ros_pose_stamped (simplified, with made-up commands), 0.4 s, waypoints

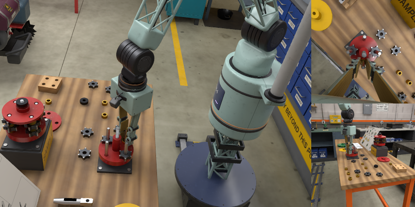R 576 417 73, 0 0 -100, 64 -77 0, 24. Camera 615 1255 924, -11 -77 -63, -99 4 13
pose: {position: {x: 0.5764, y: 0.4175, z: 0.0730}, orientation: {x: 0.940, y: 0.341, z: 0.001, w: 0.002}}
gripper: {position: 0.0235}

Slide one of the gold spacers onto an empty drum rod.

pose: {position: {x: 0.5764, y: 0.4175, z: 0.0720}, orientation: {x: 0.940, y: 0.341, z: 0.000, w: 0.002}}
gripper: {position: 0.0385}
